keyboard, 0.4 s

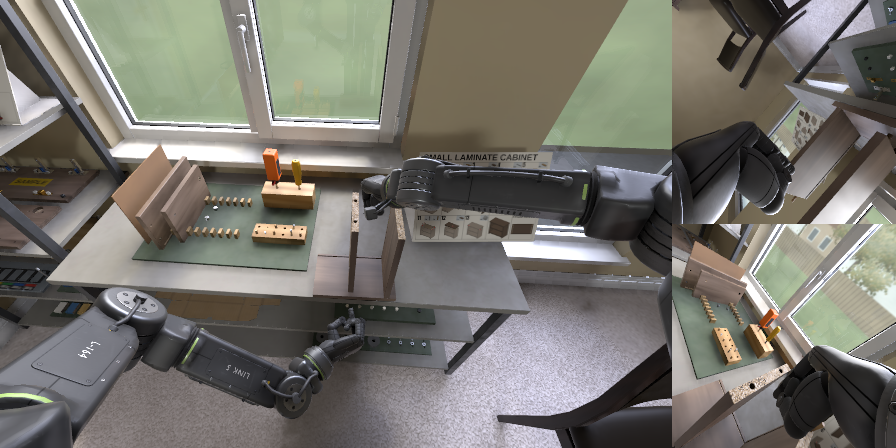R 72 441 451, -6 99 14, -39 -15 91, 0, tips 18 37 68, 14 40 105, 5 36 63, -8 34 56, -19 33 50. L 32 602 289, 13 -4 99, -98 -13 13, 0, tips 18 -37 68, 15 -40 105, 5 -36 63, -8 -34 55, -19 -32 50. Base. Head 4 47. Camera 1509, 0 73 68, 100 0 0

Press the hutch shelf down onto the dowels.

R> a10 f1 s8 i1 q1 L> a18 r10 s4 k4 e1 j1
